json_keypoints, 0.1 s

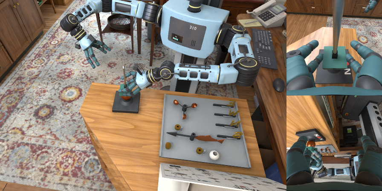R 428 -333 918, -14 63 -76, -98 -21 0, 112, tips 19 -66 131, 19 66 131, -19 66 131, -19 -66 131. L 528 -114 904, 37 -76 -53, -90 -45 1, 68, tips 18 42 131, 19 -42 131, -19 -33 133, -19 35 133. Base. Camera 1041 295 1584, -57 -34 -75, -52 85 1
{"right": {"points": [444.6, -408.7, 1009.6, 492.7, -319.2, 917.9, 364.0, -347.0, 917.8], "thumb": [18.6, -65.9, 131.1], "index": [18.6, 65.7, 131.2], "middle": [-18.6, 65.8, 131.2], "ring": [-18.6, -65.8, 131.2]}, "left": {"points": [482.8, -22.8, 967.4, 488.3, -133.8, 904.4, 566.7, -94.8, 903.4], "thumb": [18.5, 42.3, 131.3], "index": [18.6, -41.5, 131.0], "middle": [-18.6, -32.5, 132.8], "ring": [-18.6, 34.7, 133.2]}, "base": [0.0, 0.0, 0.000]}

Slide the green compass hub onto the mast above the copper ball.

{"right": {"points": [444.5, -408.8, 1009.6, 492.6, -319.3, 917.9, 363.9, -347.2, 917.8], "middle": [-18.6, 65.7, 131.2], "ring": [-18.6, -65.7, 131.2]}, "left": {"points": [482.9, -23.1, 967.2, 487.7, -134.3, 904.0, 567.5, -94.6, 903.0], "thumb": [18.5, 42.5, 131.3], "index": [18.6, -42.5, 131.0], "middle": [-18.6, -33.6, 132.9], "ring": [-18.6, 35.8, 133.2]}, "base": [-0.1, 0.0, 0.000]}
